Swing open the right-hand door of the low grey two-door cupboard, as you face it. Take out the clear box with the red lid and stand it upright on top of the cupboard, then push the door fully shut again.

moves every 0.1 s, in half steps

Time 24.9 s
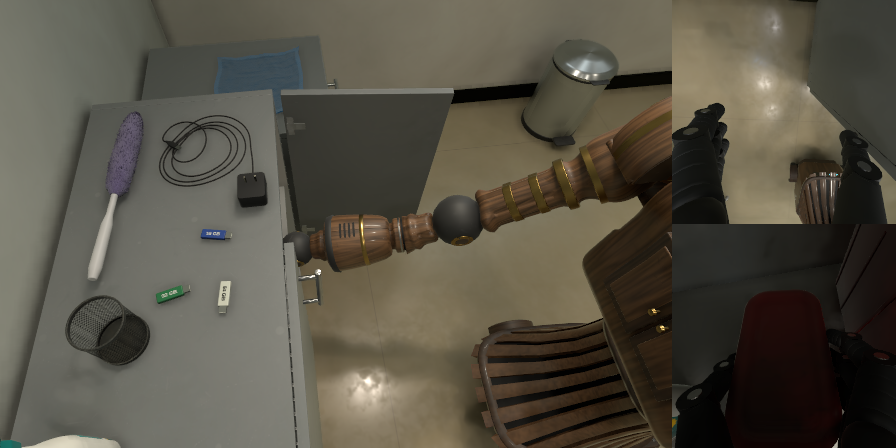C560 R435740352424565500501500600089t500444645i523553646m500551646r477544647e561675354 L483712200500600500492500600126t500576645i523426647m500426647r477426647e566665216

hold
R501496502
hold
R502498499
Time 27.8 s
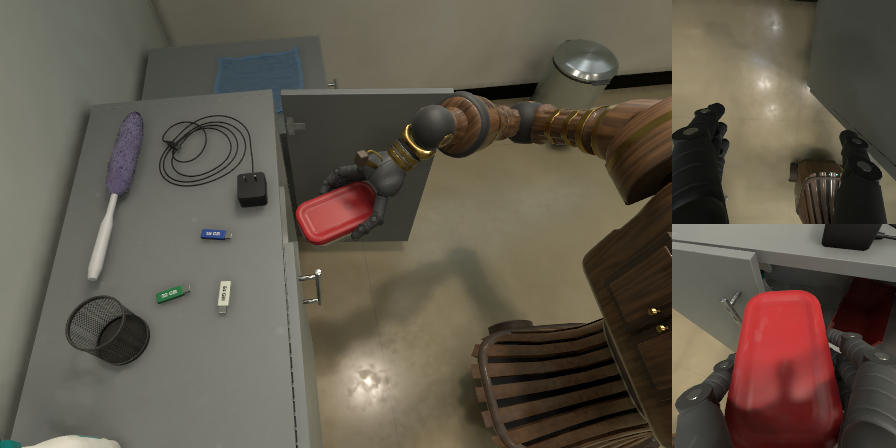C560 R506672359433565464453499588089t500444645i523553646m500551646r477544647e609673421 L483712200500600500492500600126t500576645i523426647m500426647r477426647e566665216

R505398474500490500500
R490400468500488500500
R474412461498488501500
R460430457498490501500
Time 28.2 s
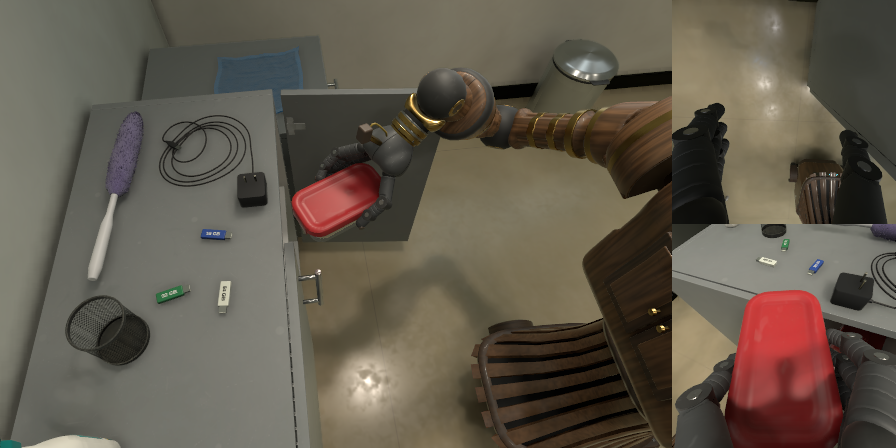C560 R504651352436565458445500584089t500444645i523553646m500551646r477544647e591674411 L483712200500600500492500600126t500576645i523426647m500426647r477426647e566665216

R452446452500490500500
R446464442500490500500
R441478435500492500500
R440486427500492500500
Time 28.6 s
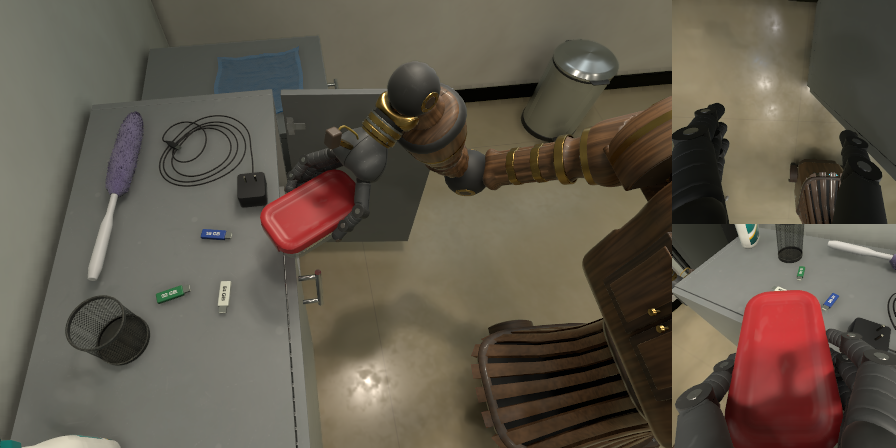C560 R492643339440565453439500579089t500444645i523553646m500551646r477544647e570678382 L483712200500600500492500600126t500576645i523426647m500426647r477426647e566665216

R439490418500490500500
R441490413501490502500
R443490412501492502500
R445492412500492500500
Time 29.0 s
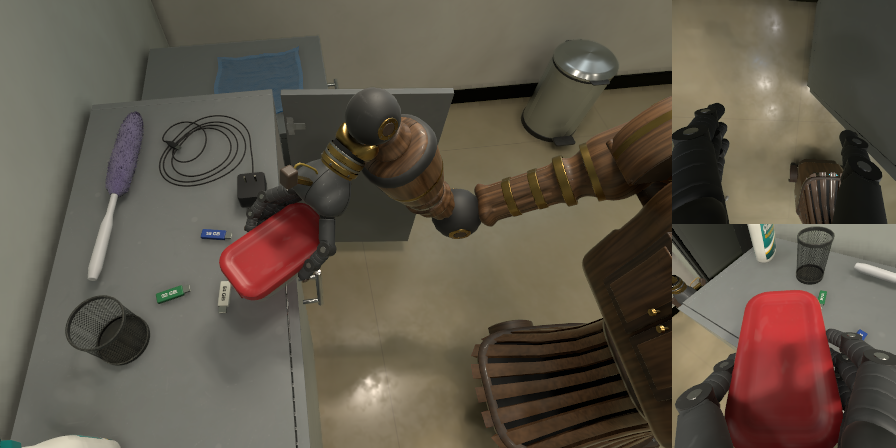C560 R479641320444565449433500574089t500444645i523553646m500551646r477544647e560673355 L483712200500600500492500600126t500576645i523426647m500426647r477426647e566665216

R447492411500492500500
R447494411499494503500
R449498410499494503500
R450504414499494503500
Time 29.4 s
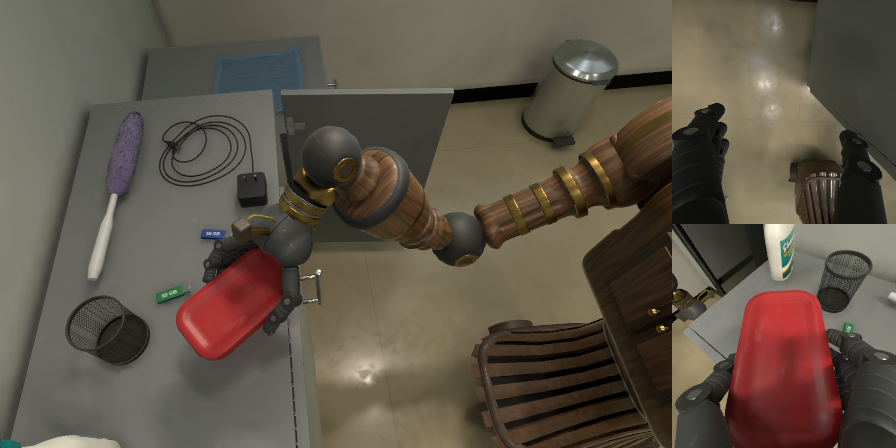C560 R467640299448566445428500569089t500444645i523553646m500551646r477544647e556665337 L483712200500600500492500600126t500576645i523426647m500426647r477426647e566665216

R455508421499494503500
R462516433498494501500
R467520448498496501500
R476528464
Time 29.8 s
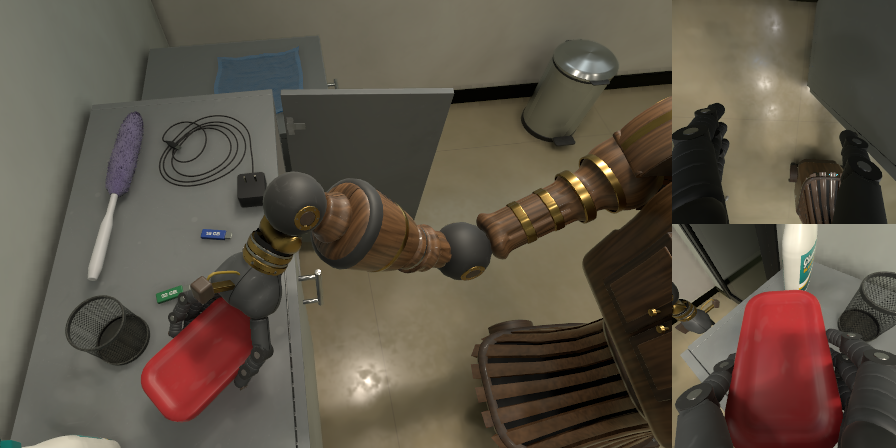C560 R460643284451565443424500565089t500444645i523553646m500551646r477544647e554658328 L483712200500600500492500600126t500576645i523426647m500426647r477426647e566665216

R483530479501500502500
R491528488
R496518495498500501500
R499508498
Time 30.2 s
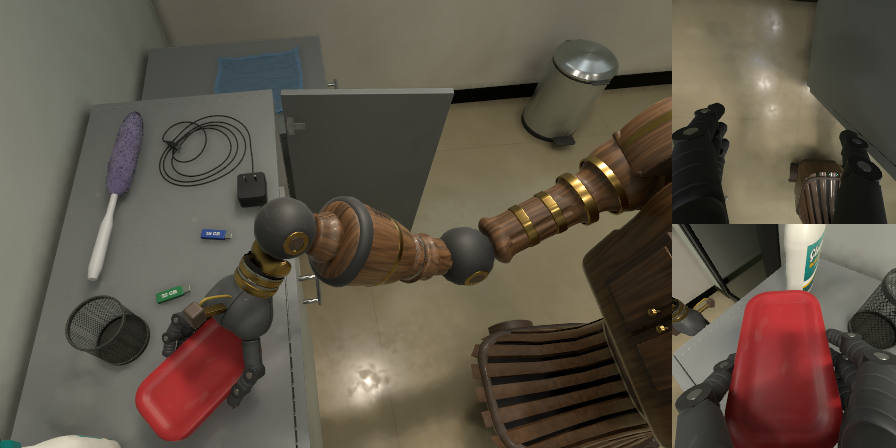C560 R456649279451565442424500565089t500444645i523553646m500551646r477544647e555659327 L483712200500600500492500600126t500576645i523426647m500426647r477426647e566665216

hold
hold
R501498502
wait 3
R500500500
R500506500
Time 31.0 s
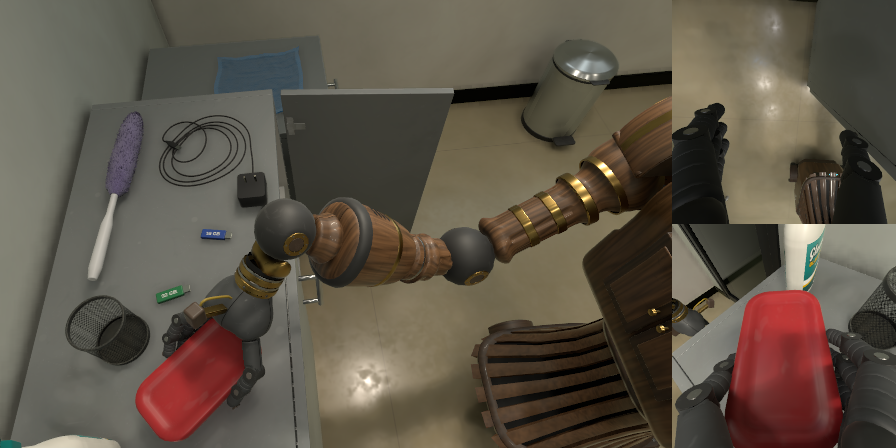C560 R456650279451565442424500565089t500444645i523553646m500551646r477544647e555659327 L483712200500600500492500600126t500576645i523426647m500426647r477426647e566665216

R503510501
R503510501
R500508500
R500508500
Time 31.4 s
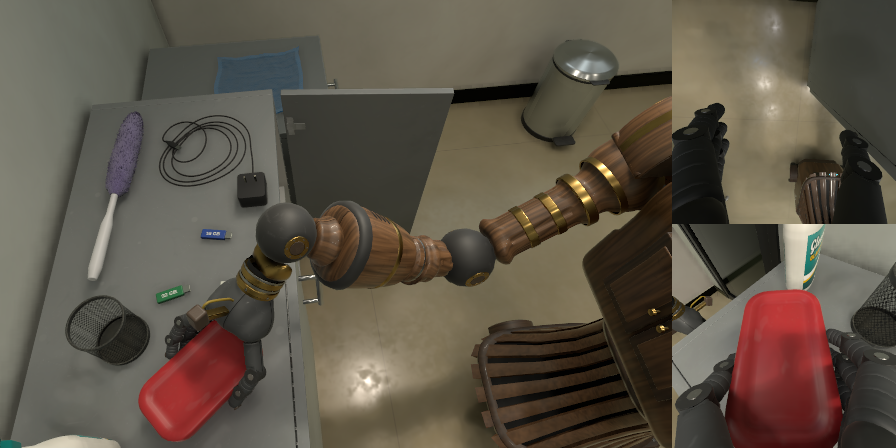C560 R456652279451565442424500565089t500444645i523553646m500551646r477544647e556660327 L483712200500600500492500600126t500576645i523426647m500426647r477426647e566665216

R502510499
R502514499
R500498500
hold
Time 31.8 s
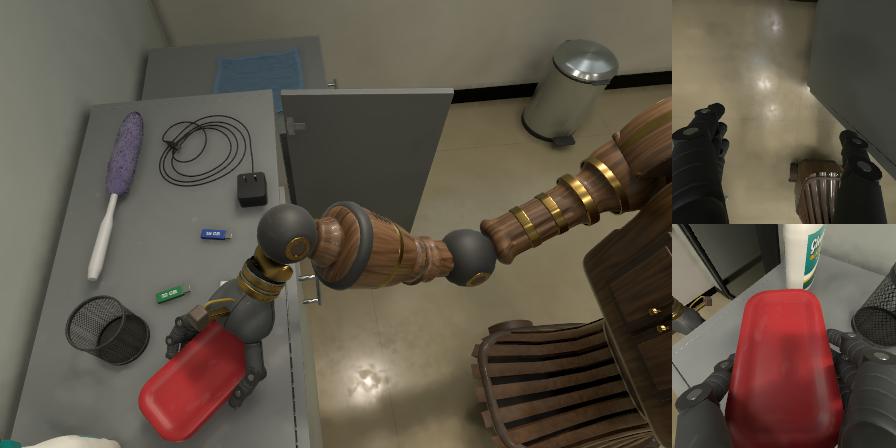C560 R456652279451565442424500565088t500444645i523553646m500550646r477544647e556661327 L483712200500600500492500600126t500576645i523426647m500426647r477426647e566665216

hold
hold
hold
hold
Rt500507501i500490501m500494500
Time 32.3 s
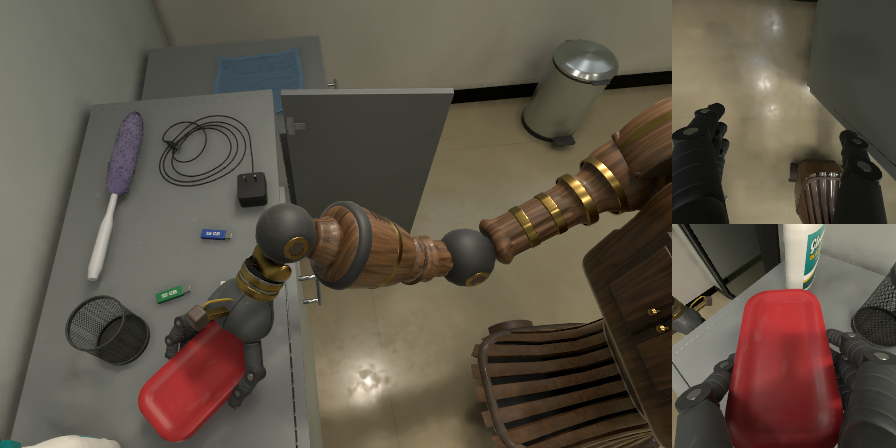C560 R456652279451565442424500565090t500443645i523554646m500551646r477544647e556660327 L483712200500600500492500600126t500576645i523426647m500426647r477426647e566665216

Rt500502500i500498500m500498500r500499500
Rt500499500i500501500m500501500r500501500
Rt500498500i500502500m500502500r500503500
Rt500497500i500503500m500503500r500504500
Rt500495500i500505500m500506500r500508500
Rt500488500i500512500m500515500r500517500
Rt500486500i500512501m500515500r500520500
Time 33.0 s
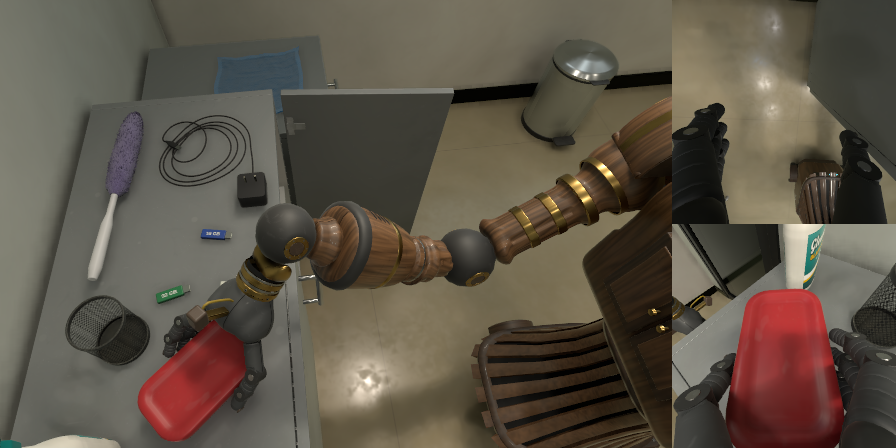C560 R456652279451565442424500565103t500437645i523560646m500558647r477552647e556660327 L483712200500600500492500600126t500576645i523426647m500426647r477426647e566665216

Ri500508501m500510501
Ri500506500m500507500r500511499
Rt500498500r500507499
hold
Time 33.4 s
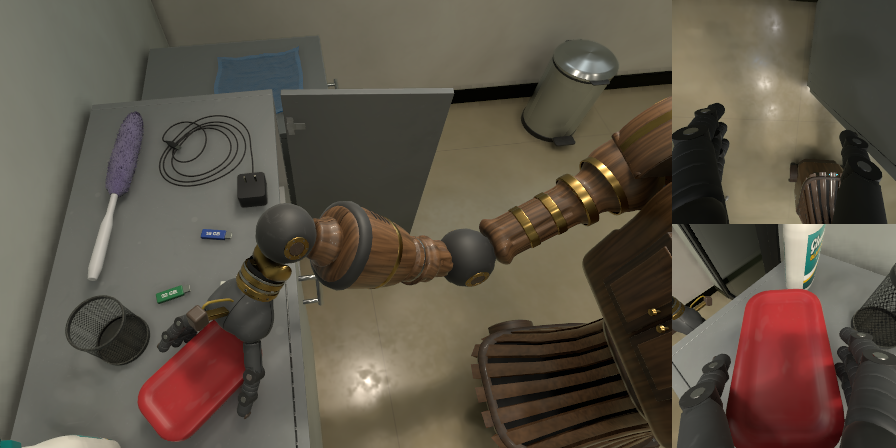C560 R456652279451565442424500565126t500427645i523571647m500571647r477569647e556660327 L483712200500600500492500600126t500576645i523426647m500426647r477426647e566665216

hold
hold
R503498501
R503490503
R505480507
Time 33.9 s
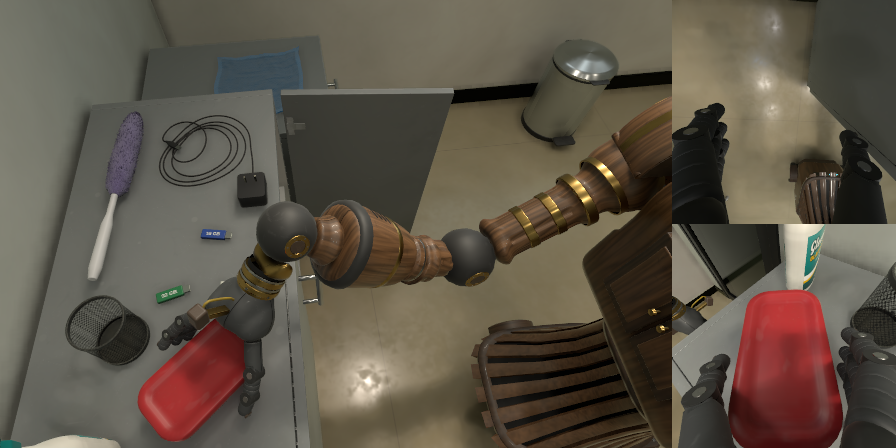C560 R457651280451565442424500565126t500426645i523571646m500572647r477572646e556660327 L483712200500600500492500600126t500576645i523426647m500426647r477426647e566665216

R509462512
R516448520
R527438532
R536436549
